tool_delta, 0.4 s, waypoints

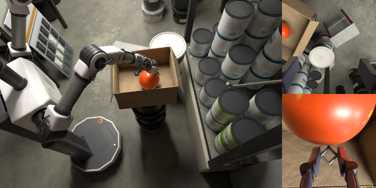R 4 1032 663, 41 89 21, -37 -5 93, 29. L -352 550 911, 0 100 0, -56 0 83, 96. Camera 2125, -9 89 44, 100 10 0

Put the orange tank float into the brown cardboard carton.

R506499509500500500492 L500500500500500500500
